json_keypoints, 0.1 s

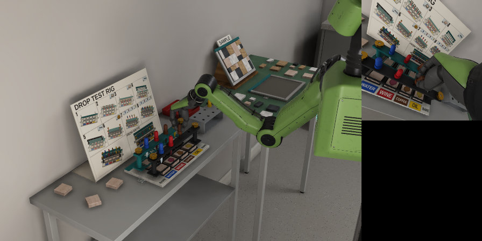R 604 -275 129, 0 0 -100, 92 -39 0, 8, tips 16 36 124, 24 59 125, 6 59 125, -10 41 57. Base. Camera 215 1194 972, 23 -85 -47, -97 -25 0
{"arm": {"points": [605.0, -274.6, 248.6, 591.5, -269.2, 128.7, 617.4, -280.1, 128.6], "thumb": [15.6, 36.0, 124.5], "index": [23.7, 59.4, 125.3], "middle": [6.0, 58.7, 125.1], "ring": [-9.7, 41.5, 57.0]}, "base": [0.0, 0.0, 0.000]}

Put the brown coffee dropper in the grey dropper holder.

{"arm": {"points": [604.7, -277.0, 290.5, 595.1, -272.9, 170.5, 613.3, -281.2, 170.4], "thumb": [16.3, 43.3, 122.3], "index": [23.1, 56.6, 124.8], "middle": [6.6, 55.0, 123.8], "ring": [-9.7, 41.5, 56.9]}, "base": [-0.1, 0.0, 0.000]}
